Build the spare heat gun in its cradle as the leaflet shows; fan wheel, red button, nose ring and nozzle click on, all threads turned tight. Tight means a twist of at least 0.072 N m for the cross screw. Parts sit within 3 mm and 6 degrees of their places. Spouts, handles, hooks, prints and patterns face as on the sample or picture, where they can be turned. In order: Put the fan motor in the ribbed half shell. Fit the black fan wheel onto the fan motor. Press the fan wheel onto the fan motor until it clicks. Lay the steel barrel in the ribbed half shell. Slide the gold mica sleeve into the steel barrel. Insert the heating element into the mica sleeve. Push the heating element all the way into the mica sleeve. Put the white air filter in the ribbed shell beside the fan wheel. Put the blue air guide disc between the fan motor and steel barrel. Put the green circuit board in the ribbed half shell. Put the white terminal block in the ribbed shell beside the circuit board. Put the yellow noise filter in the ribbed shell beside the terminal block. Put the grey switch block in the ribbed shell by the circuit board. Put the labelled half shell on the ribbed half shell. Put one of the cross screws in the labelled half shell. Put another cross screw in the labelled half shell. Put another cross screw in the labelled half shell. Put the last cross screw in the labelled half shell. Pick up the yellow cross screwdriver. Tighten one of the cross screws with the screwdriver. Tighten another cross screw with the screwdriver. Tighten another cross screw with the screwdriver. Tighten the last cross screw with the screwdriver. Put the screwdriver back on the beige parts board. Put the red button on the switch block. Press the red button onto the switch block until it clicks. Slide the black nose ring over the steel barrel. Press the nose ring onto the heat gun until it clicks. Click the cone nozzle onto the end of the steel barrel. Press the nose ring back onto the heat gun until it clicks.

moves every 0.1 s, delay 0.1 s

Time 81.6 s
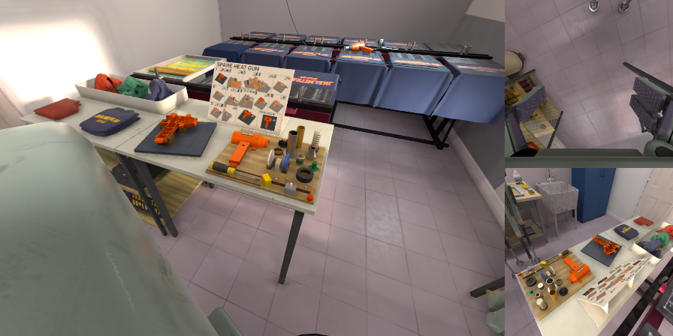C542 R591580254500600500430500572120e561545173 E545542

hold
B500501500
B500504500
B501508501
B501511501
B501515501
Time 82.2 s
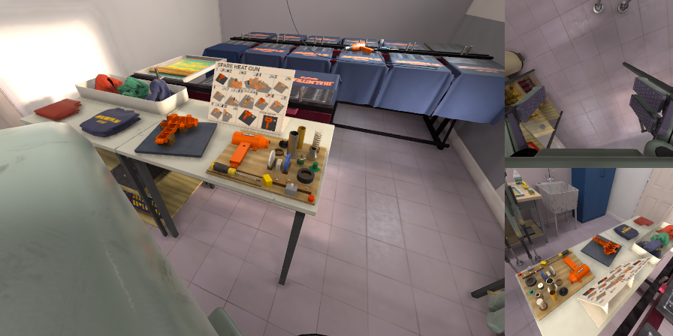C541 R591580254500600500430500572120e561545173 E545542

B501519501
B501522502
B502525502
B502528502
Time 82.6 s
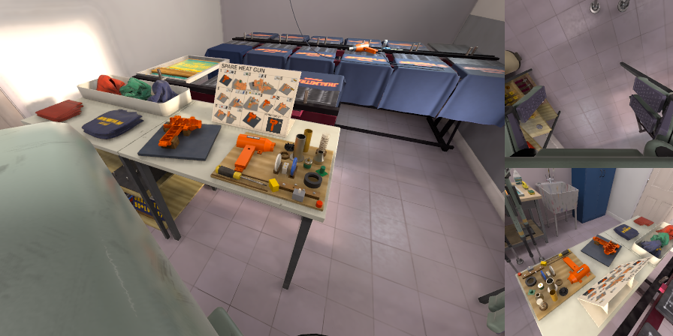C542 R591580254500600500430500572120e561545173 E545542

B502531502
B502534503
B502536503
B503537503
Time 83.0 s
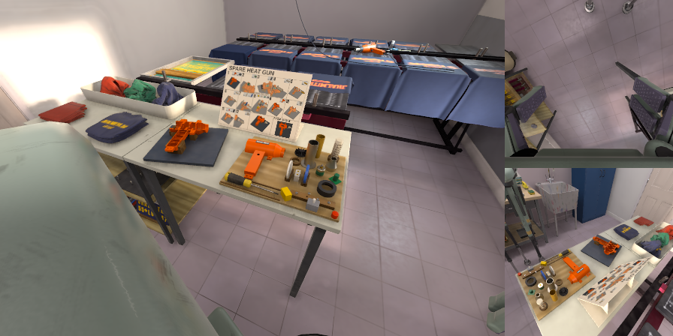C542 R591580254500600500430500572120e561545173 E545542

B503540503
B503541503
B503543503
B503543503
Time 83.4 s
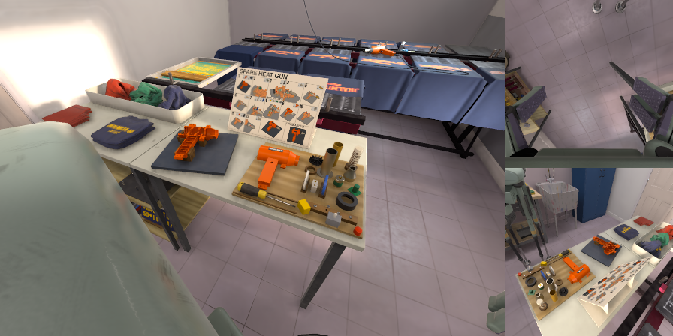C542 R591580254500600500430500572120e561545173 E545542

B503545504
B502544504
B502544503
B503544503
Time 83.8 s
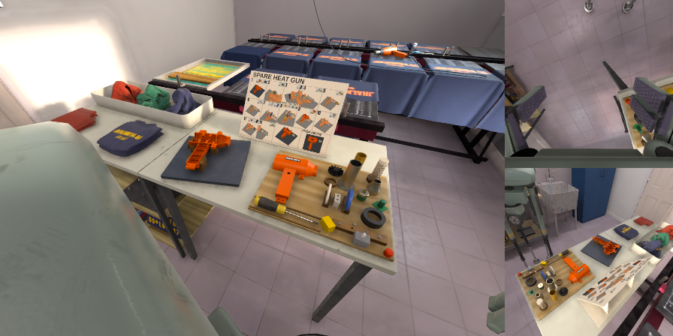C542 R591580254500600500430500572120e561545173 E545542

B503543503
B503542504
B503541503
B503538503
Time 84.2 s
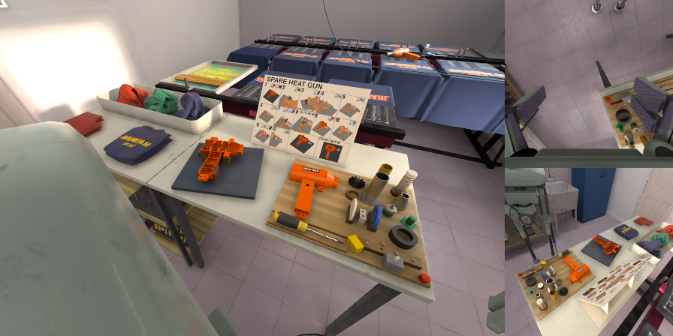C542 R591580254500600500430500572120e561545173 E545542

B502536503
B502534503
B502532502
B502530502
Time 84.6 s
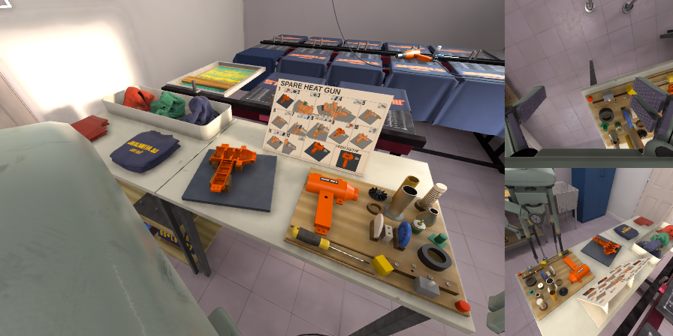C542 R591580254500600500430500572120e561545173 E545542

B502527502
B502523502
B501519502
B501517501
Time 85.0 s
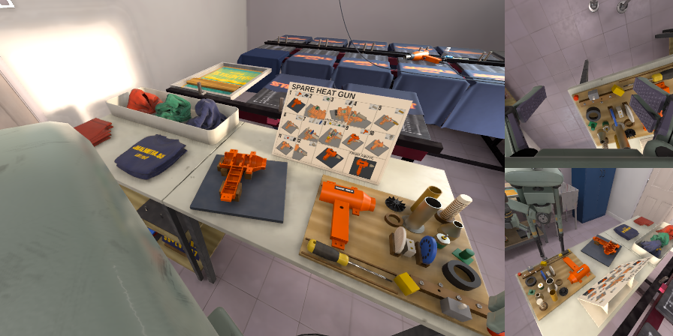C542 R591580254500600500430500572120e561545173 E545542

B501513501
B501509501
B500505500
hold
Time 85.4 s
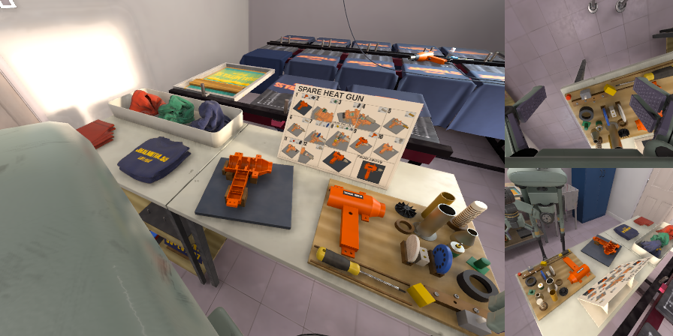C542 R591580254500600500430500572120e561545173 E545542

hold
hold
hold
hold
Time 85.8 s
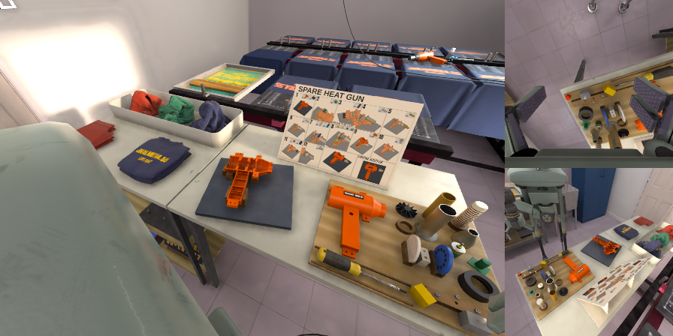C542 R591580254500600500430500572120e561545173 E545542

R500499500
R500495500e500495500
R500490500e500489500
R500489500e500488500
R500494500
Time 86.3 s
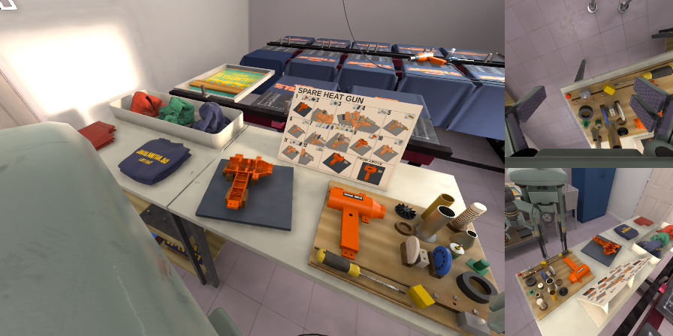C542 R591580254500600500430500572120e561545173 E545542

hold
hold
hold
E499500
E484505
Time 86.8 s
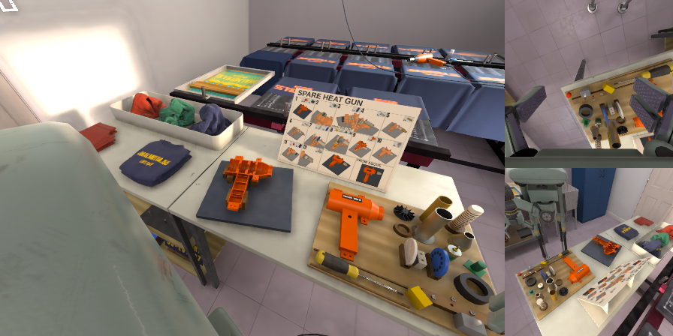C542 R591580254500600500430500572120e561545173 E545542

E456514
E427524
E412529
E417527
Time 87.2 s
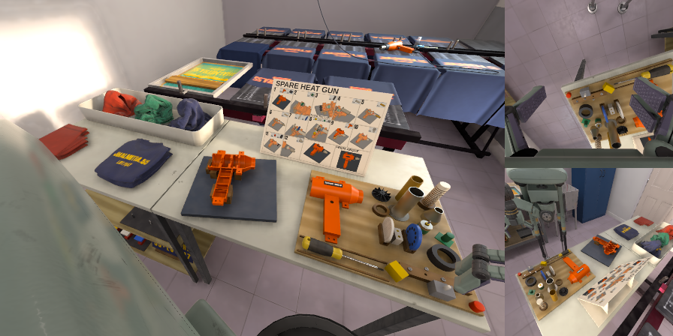C544 R586579268500600500421500561120e568544183 E537544

E443519
hold
hold
hold
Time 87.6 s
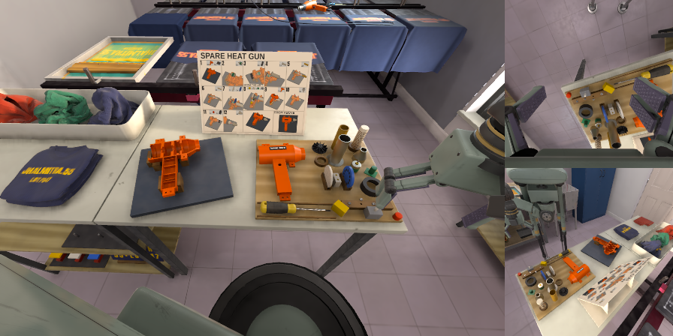C550 R572577292500600500407500536120e579542205 E521550

hold
hold
hold
R504502506502499497460
R510506513504497493460
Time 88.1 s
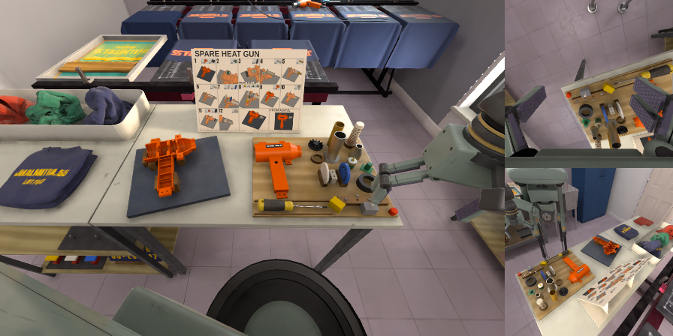C550 R571577293500600500406500534120e579542206 E520550

R519511525508494486460
R526514537511492480460e507504509
R531513548514489475460e508504511
R534509555517486471460e509507511
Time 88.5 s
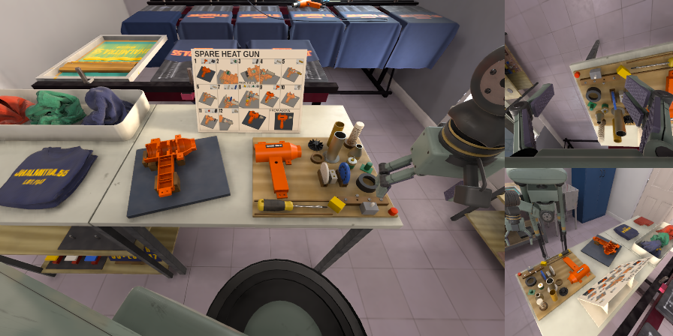C550 R581582306523596514405519526098e582544210 E520550

R532502557518483470460e509511510
R529494560518480468460e509512511
R522484559516478466465e508510512
R516475558515476464500e508511511
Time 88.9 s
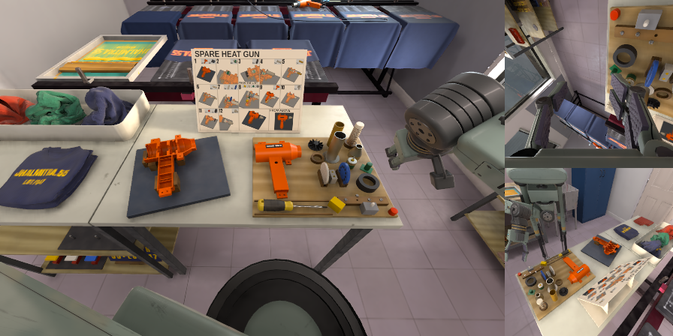C550 R594582331553571545417555512062e586547215 E520550

R510468557513473461500e507511510
R505463554510473459500e507512509
R499461548507474457500e506511509
R494462543505475456500e505510508
